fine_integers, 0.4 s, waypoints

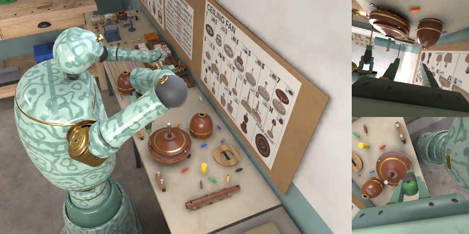R 309 -30 230, 1 -1 -100, -99 14 -1, 31. L 500 178 184, 10 -95 -30, 99 10 0, 55. Base. Camera 104 -901 1103, 25 67 -70, 93 -36 -1
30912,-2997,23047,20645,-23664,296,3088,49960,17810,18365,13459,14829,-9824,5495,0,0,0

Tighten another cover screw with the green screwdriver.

30955,-3442,22647,8323,-30231,672,2149,50048,17844,18330,13428,14857,-9819,5495,-13,40,11
